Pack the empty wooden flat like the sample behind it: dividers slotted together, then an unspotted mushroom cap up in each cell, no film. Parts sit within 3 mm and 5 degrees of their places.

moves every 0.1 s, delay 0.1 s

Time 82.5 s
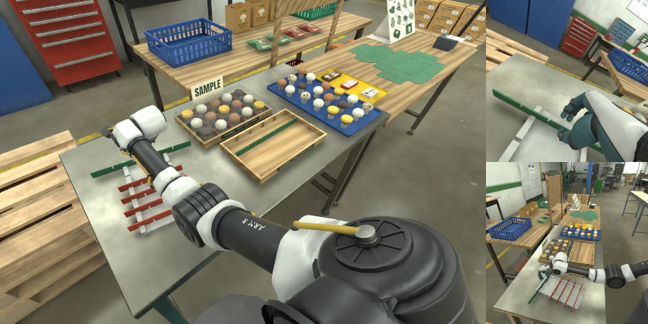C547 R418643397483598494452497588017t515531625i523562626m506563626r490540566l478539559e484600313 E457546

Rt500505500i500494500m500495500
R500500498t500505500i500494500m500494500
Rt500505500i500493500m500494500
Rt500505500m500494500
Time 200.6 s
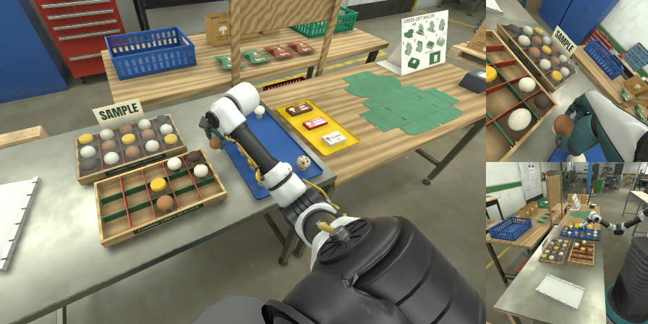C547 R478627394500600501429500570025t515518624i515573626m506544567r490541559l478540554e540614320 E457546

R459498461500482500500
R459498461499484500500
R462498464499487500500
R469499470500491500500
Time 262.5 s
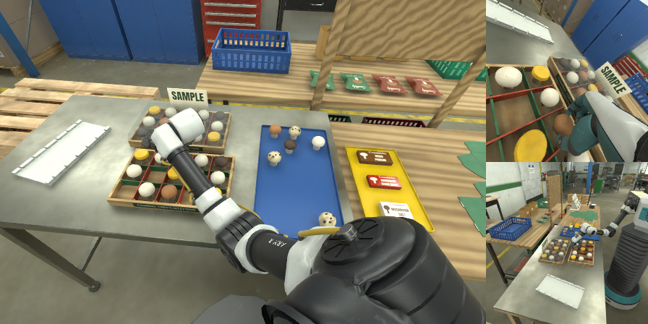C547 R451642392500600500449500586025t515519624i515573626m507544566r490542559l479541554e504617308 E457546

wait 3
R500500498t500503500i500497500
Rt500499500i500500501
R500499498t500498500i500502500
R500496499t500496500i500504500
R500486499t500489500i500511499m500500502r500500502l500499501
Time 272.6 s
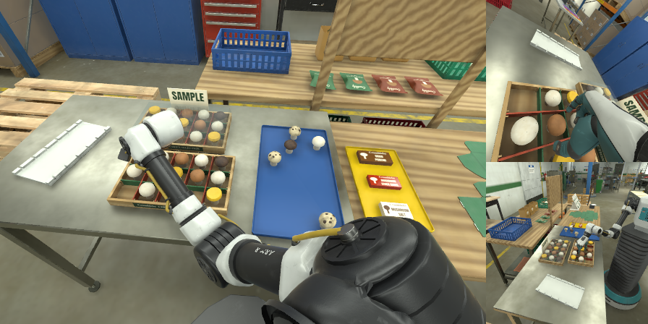C547 R436635378500600501424499566042t515507624i515586625m507544571r490541562l479539557e496617302 E457546

R551495513500517500500r500500502l500500502
R548498512500520500500r500500502
R545499512500520500500
R544498511500520499500
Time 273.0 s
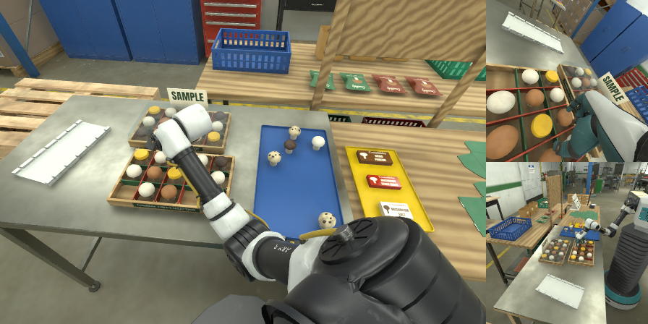C547 R457633384500600501440499580041t515508624i515585625m507544574r490541565l479539559e510621305 E457546

R545498511500520499500
R545498511500520500500
R546499512500520500500
R546499512500520500500
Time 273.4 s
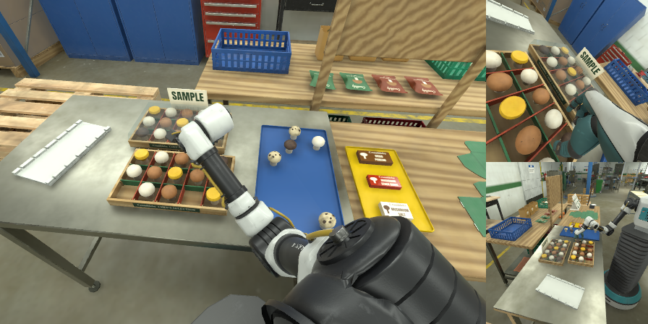C547 R475633389500600500465500594041t515508624i515585625m507544574r490541566l479539559e524623308 E457546

R545498511500520500500
R544498511500520500500
R545498511500520499500
R546499512500521499500
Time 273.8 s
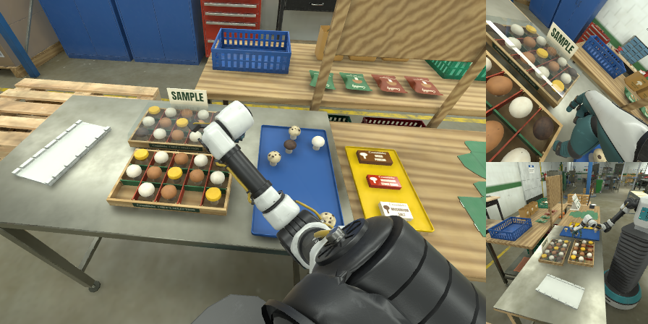C547 R494633394500600500493500600041t515508624i515585625m507544574r490541566l479539559e539620312 E457546

R545498512500520500500
R545498512500520500500
R545498511500520499500
R545498511500521499500
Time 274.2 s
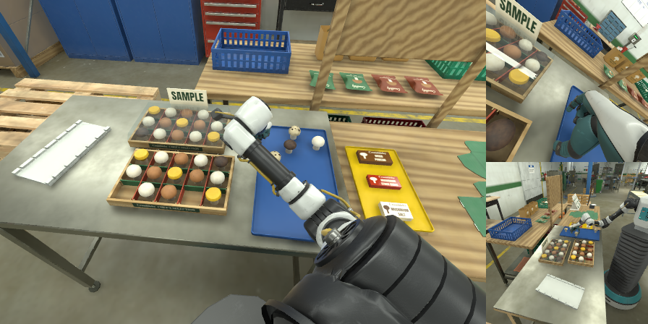C547 R512633400500600500522500598041t515508624i515585625m507544574r490541566l479539559e553614316 E457546

R544499511500520500500
R544498512500520500500
R544498511500520500500
R544498511500520500500
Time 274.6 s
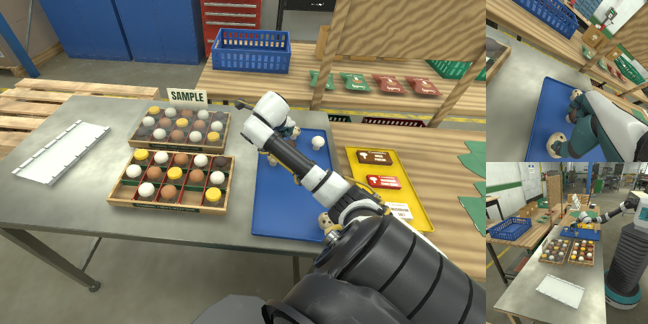C547 R531633405500600500550500587041t515508624i515585625m507544574r490541566l479539559e565606319 E457546

R545498511500520499500
R544498512500520499500
R545498512500520500500
R548499512500517500500
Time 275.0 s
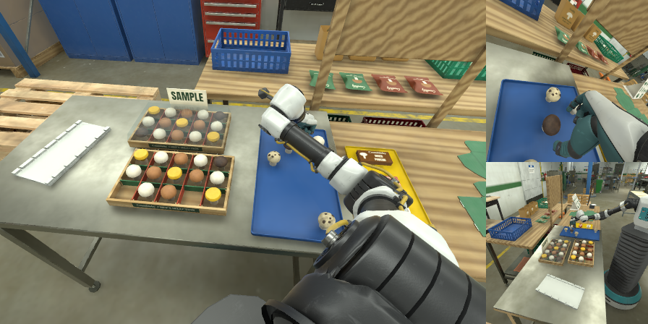C547 R550633410500600499572500569041t515508624i515585625m507544574r490541566l479539559e571598322 E457546

R548500512501513500500
R540503510501508499500
R527504506500504499500
R513503502
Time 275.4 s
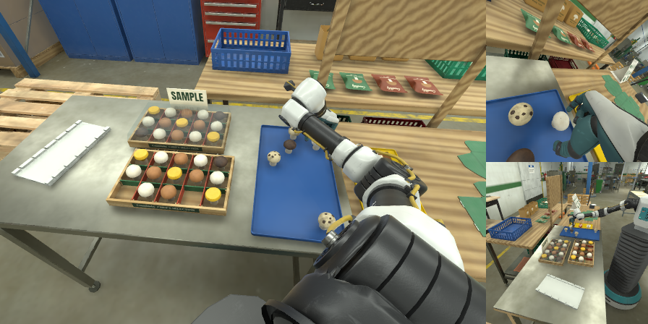C547 R569634416499600500585501553041t515508624i515585625m507544574r490541566l479539559e574592325 E457546

hold
hold
hold
hold
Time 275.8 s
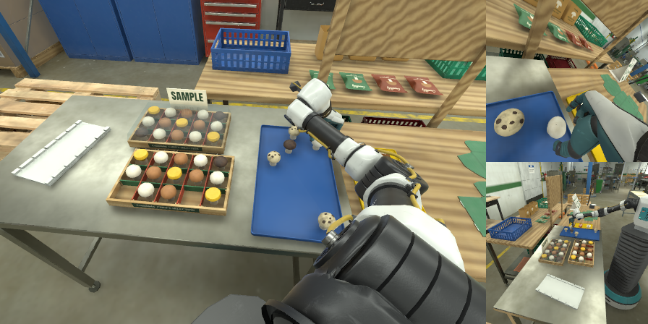C547 R572635417500600499585500552041t515508624i515585625m507544574r490541566l479539559e575591325 E457546

hold
R500498499
R500503499t500505500i500495500
R499512500501499500500
R499517500i500495500
R500514499t500504500i500495500
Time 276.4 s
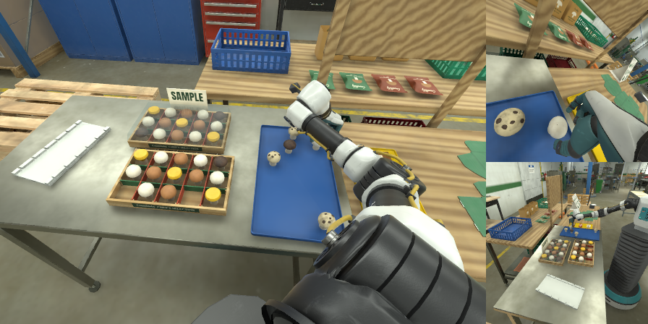C547 R572638417500600500585500553036t515511624i515582625m507544574r490541566l479539559e574593324 E457546

R499507499i500495500
Rt500503500i500495500
Rt500504500i500495500
R500498498i500495500
